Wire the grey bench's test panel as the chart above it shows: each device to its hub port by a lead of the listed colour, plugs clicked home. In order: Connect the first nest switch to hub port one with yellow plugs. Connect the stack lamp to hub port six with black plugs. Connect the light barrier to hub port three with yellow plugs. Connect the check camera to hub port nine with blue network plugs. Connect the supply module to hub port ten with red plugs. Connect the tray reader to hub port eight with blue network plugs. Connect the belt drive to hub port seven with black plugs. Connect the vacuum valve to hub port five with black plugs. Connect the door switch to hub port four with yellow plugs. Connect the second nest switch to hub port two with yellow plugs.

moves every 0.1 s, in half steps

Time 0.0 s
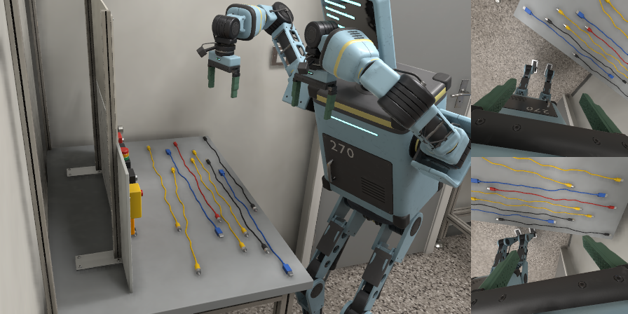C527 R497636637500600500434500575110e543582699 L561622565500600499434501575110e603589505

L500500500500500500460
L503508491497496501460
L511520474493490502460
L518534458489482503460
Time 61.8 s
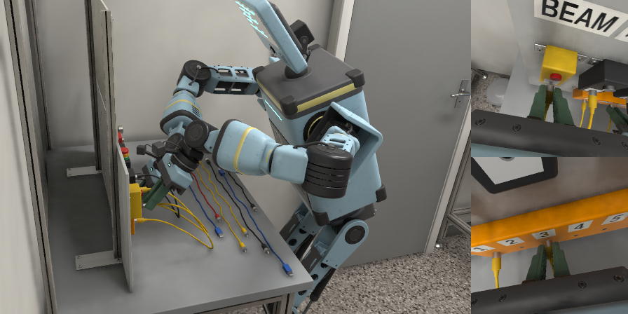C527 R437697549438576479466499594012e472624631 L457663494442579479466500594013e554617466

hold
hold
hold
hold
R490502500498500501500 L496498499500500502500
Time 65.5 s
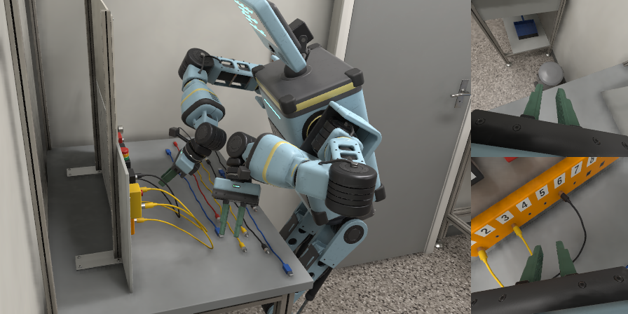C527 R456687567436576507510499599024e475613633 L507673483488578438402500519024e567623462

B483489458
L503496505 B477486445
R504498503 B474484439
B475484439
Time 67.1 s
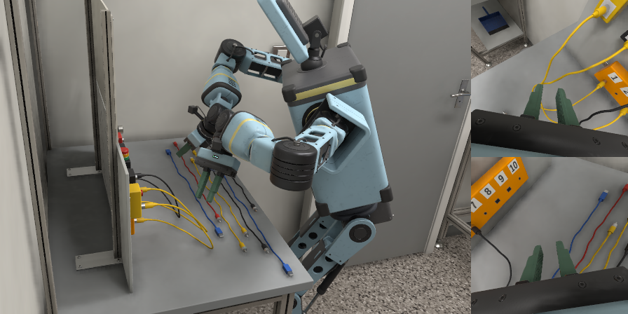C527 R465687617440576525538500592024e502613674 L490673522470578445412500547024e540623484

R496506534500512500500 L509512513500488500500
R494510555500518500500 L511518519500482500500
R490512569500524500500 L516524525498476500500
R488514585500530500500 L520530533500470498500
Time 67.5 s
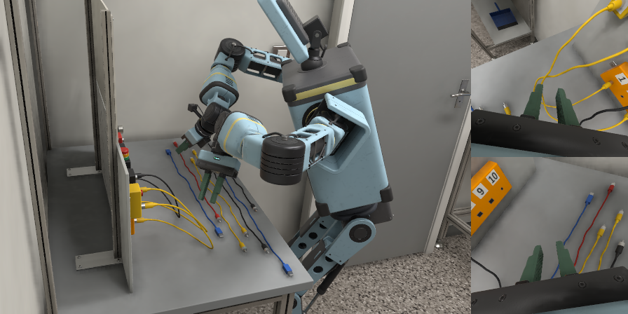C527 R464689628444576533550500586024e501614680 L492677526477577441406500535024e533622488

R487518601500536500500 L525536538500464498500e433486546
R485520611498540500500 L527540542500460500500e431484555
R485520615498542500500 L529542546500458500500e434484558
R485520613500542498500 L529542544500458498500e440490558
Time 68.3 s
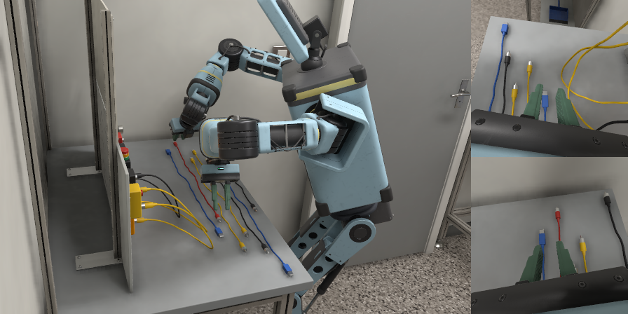C527 R456698672471577557589500545024e502620703 L503695543513577437402500480024e509622509

R476526538500518500500 L505536516500480500500
R477522524500514500500 L501530510500486500500
R479520513500510500500 L498526506500490500500
R478518501500506500500 L496520502
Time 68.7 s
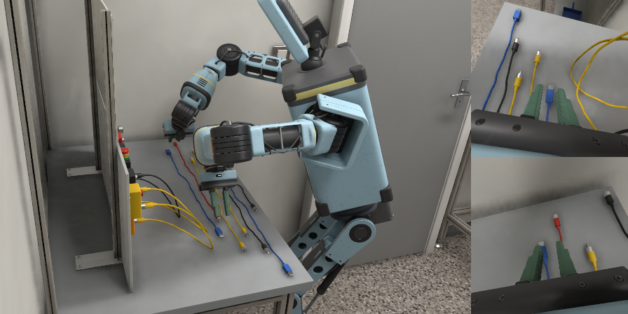C527 R452703678478577560594500534024e501625703 L503701546520576439405500468024e505626512

R482514495 L494514498502498500500
R490508495 L496508498
R496502498500500502500
hold
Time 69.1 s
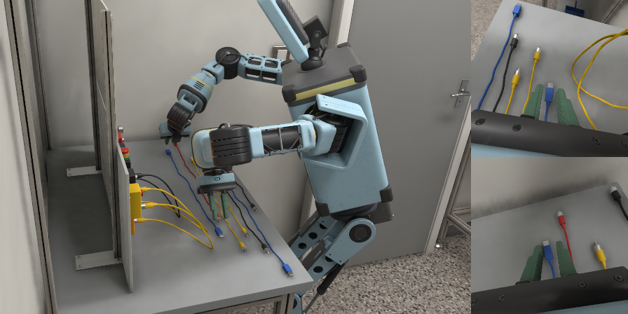C527 R449705678479577560594500533024e501627701 L502704546521577440406500467024e505627512

hold
R494516498500496500500 L496516498500496500500
R486532499502492500500 L492534497500492500500
R488544501502492500500 L494542496
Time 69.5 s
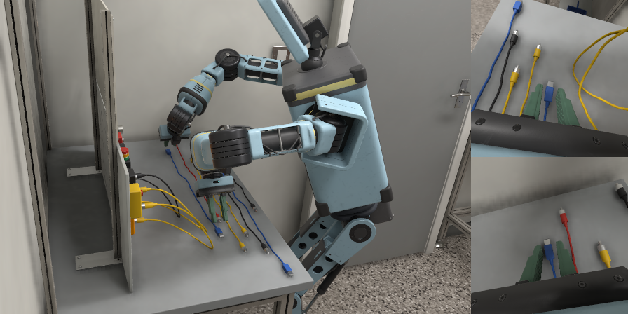C527 R448709678477576560593500536024e500629700 L502707545523577440407500464024e505629512

R490542501500496500500 L494542498500496500500
R496534500 L498534500
R498522500 L500522500
L500512500
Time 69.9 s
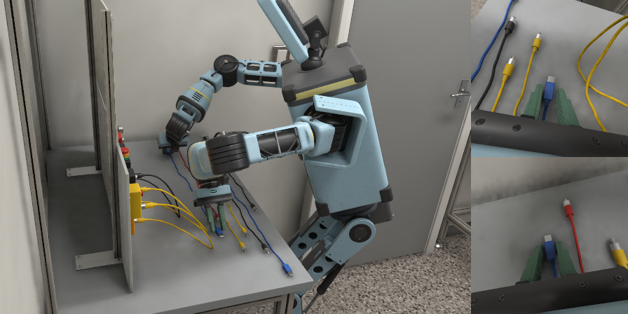C527 R446716678476576560593500537024e500634698 L501714545524577440407500463024e504634513

R500504500
hold
hold
R502504500500498500476 L500502500500500500476
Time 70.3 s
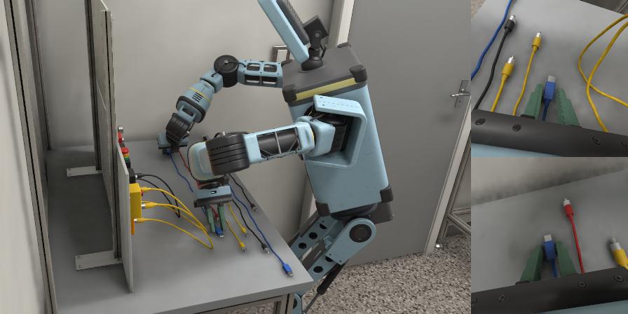C527 R446716678476576560593500538024e500634698 L501715545524576440407500462022e504634514

hold
R500504500
hold
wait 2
R500492500 L500488500
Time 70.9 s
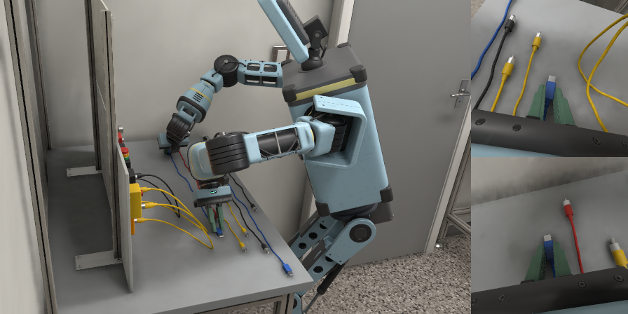C527 R447716678475576560592500538015e500634698 L501715545524576440407500463014e504634514

R502480500 L500476502e502480498
R508468501 L502468504
R516464503500498500500 L508468505500502500500
R524456504500494500500 L510460507500504500500
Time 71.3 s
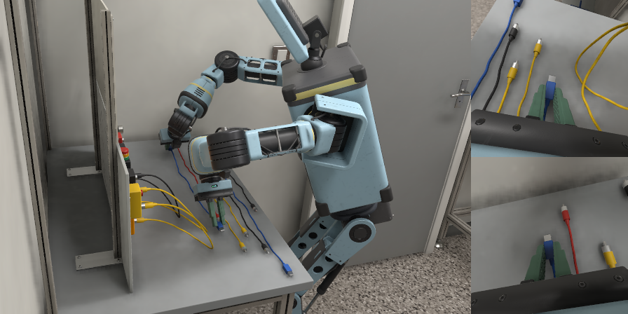C527 R448710678475576560592500539015e500630701 L502709546524577440407500463014e504630513

R528448502500492500500 L509450509498508500500
R530442500500486500500 L505440514498514500500
R528440496500480498500 L499434516498520498500e497458514
R521438487500474500500 L487432523500530498500e494436526
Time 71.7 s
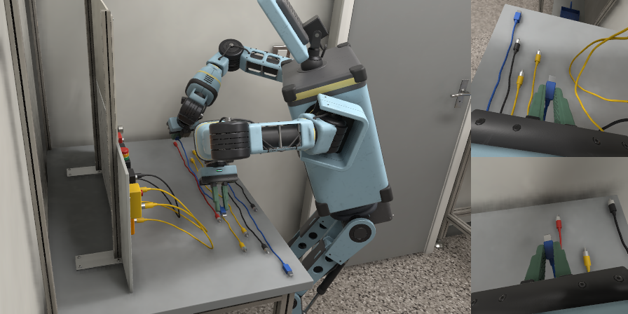C527 R455698678468576556587500549015e503619708 L503696549517576438404500473014e505623514

R512440475502468500500 L476434530500538500500e492434535
R504446462502460500500 L460432539498542500500e491430545
R493450450500456500500 L445432546498548500500e495426550
R488464443500454500500 L433442552498550500500e495440550
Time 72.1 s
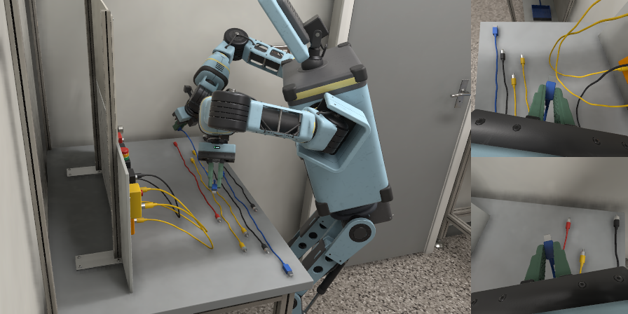C527 R455685670453576545569500572015e506610711 L494681557497576435400500505014e503607523

R488474437500452500500e505478492 L428452559500552502500e495462544
R486478433500452502500e503480490 L424454563500552502500e494474538
R485482431500450502500e504486494 L422456563500552502500e496476536
R488482433500450502500 L422456565500552502500
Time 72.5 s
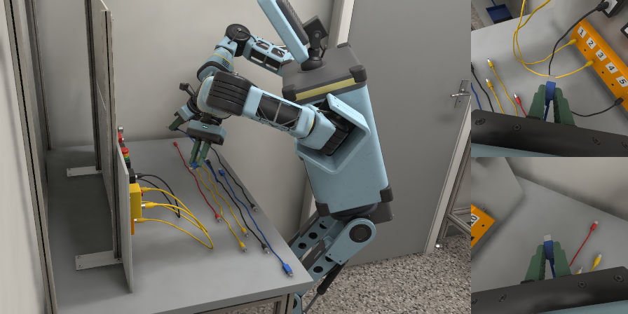C527 R453681657441575528543500590015e507606709 L480671569475575439408500538014e502600533

R490482433500452500500 L424456567500554502500
R488486433500452500500 L424460565498552500500
R484488433500452502500 L424460561498550502500
R478500437500456500500 L427468555500548502500
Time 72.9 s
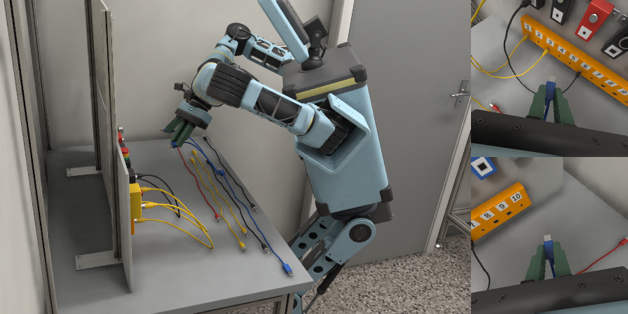C527 R449677640434575502502500600015e507605708 L461661585451575455433500574014e502597538

R468512440500460500500 L431476545500544502500
R454528445498466502500 L436490530500536500500
R443542452498472502500 L439500518502530500500
R433554460500478500500 L440510504502522502500
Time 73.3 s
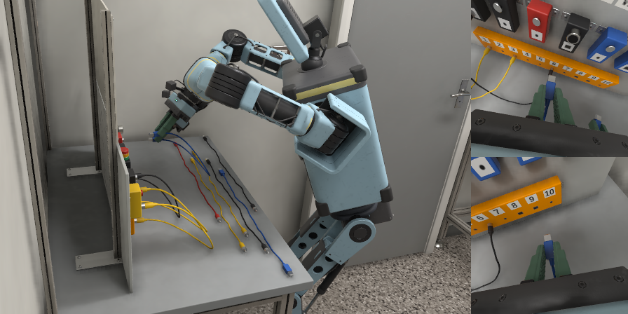C527 R440683628435574484476500597015e504612703 L447658592440575470456501590014e501598537

R430556467500486500500e481546453 L445518492500516502500
R434552472500490500500 L453522487500512500500
R442544478500494500500 L459518487502508500500
R453534485498496500500 L467516488
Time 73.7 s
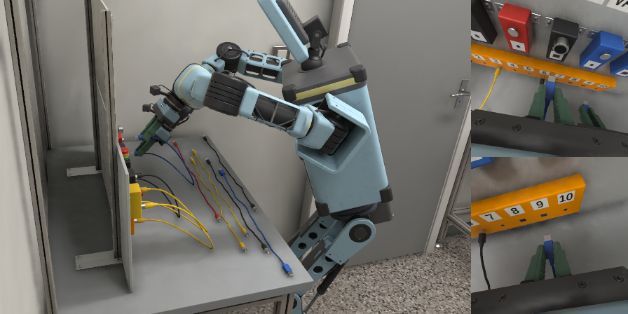C527 R427693622437575479467499594015e500622693 L437661590438574476464501593014e500603535

R465522490 L475512490500502500500
R482510497 L486506495
hold
hold
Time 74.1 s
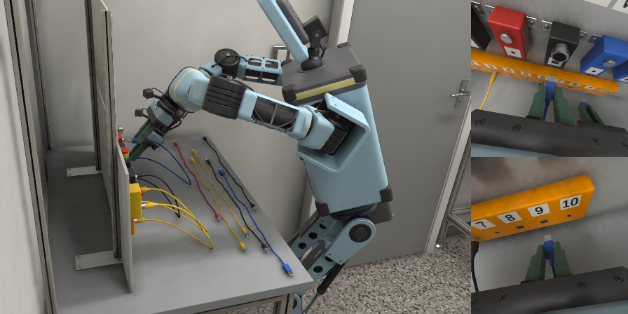C527 R421697620437574477466500594015e499626690 L432663589437575477466500594014e499604534

hold
R500500500
L498500500
R492500497 L490498497
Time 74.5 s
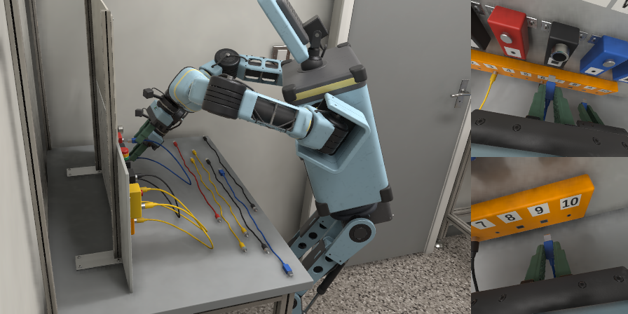C527 R421697620437574477466500594015e499626690 L432663589437574477466500594014e499604534

R482500493 L482498493
R479502491 L477498491
R482500493 L477496491500500502500
R486500493 L484496495
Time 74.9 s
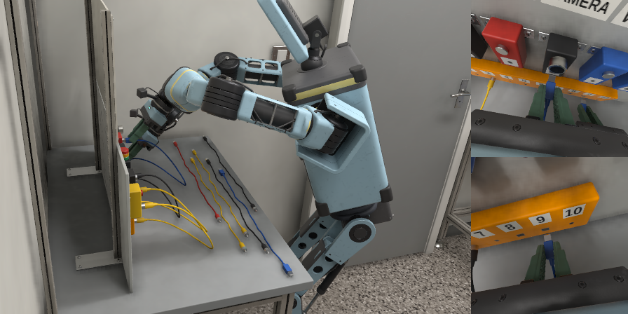C527 R417697619437575478466500594015e499628686 L427663587437574477466500594014e499605535

R488500495 L488500497
R486500495 L486500495
R484500495 L484500493
hold
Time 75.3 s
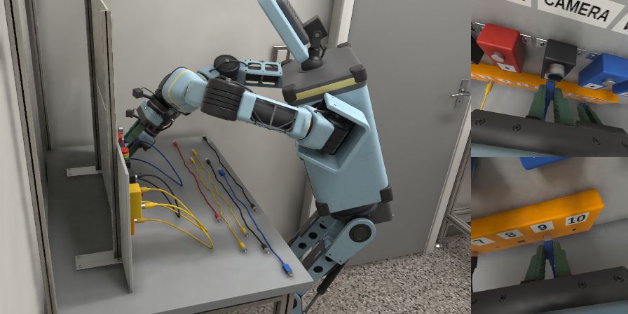C527 R414697617438575477466500594015e499630683 L425663586437574477466500594014e499606535

R496500500
R496500500500500502500
hold
hold
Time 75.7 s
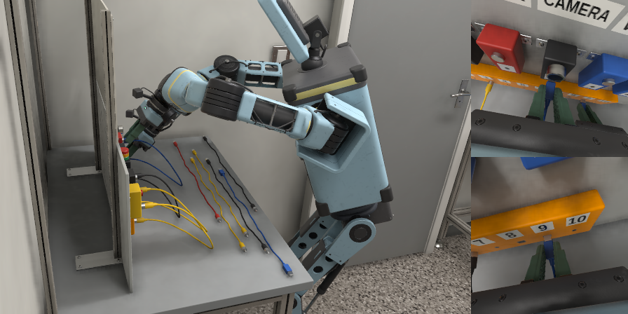C527 R414697617437574477466500594015e499631683 L425663586437574477466500594014e499606535

R490500499 L488500495
R482500495 L479500491
R478500493 L477500491
R478500493 L475500490
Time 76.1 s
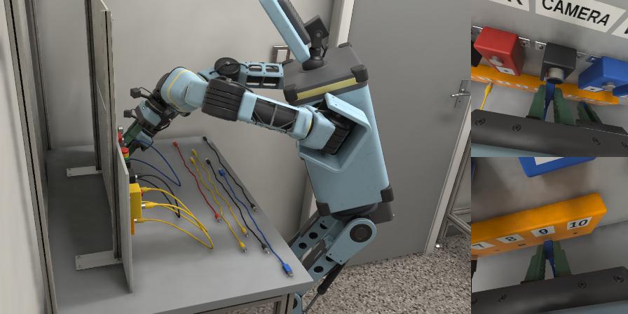C527 R413697617438575478466500594015e499632681 L423663586438575477466501594014e498607535

L475500492
L482500493
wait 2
R488500497
R492500499500500502500 L488500495
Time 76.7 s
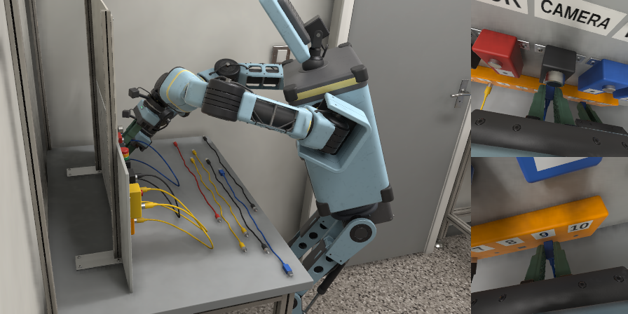C527 R412697616438575478466500594015e499633679 L423663585438575477466501594014e498607536

R500500500 L500500500500500502500
R504500502500500500511 L504500502500500500511
hold
L504500502
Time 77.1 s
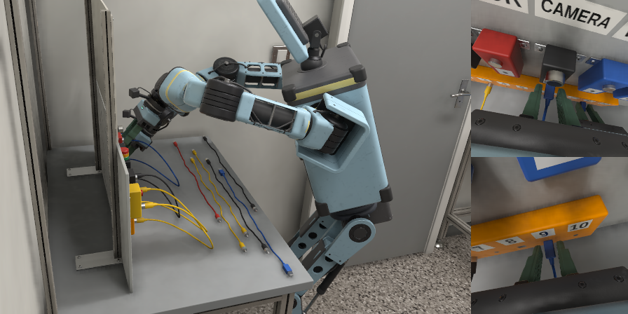C527 R412697617438575478466500594026e499632681 L423663586438575477466501594025e498606535

R502500500
R508496503 L508496503
R521488509 L520488507
R539478513500502500500 L535480512
